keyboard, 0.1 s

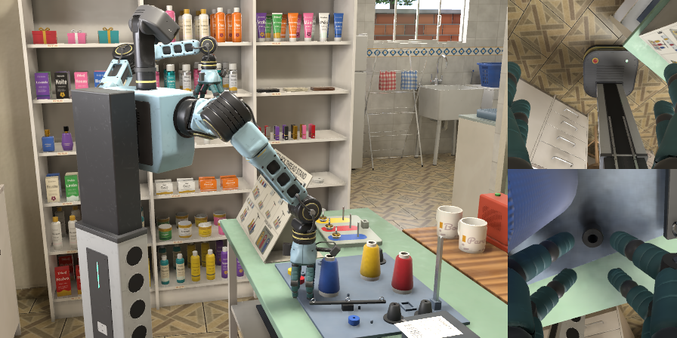R 124 638 1292, 0 100 0, -17 0 -98, 28, tips 19 -22 131, 19 22 131, -19 22 131, -19 -22 131. L -169 254 2067, 0 100 0, 77 0 -64, 112, tips 19 66 131, 19 -66 131, -19 -66 131, -19 66 131. Base. Camera 672, 0 24 97, 100 1 0

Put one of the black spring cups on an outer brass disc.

R> d1 f2
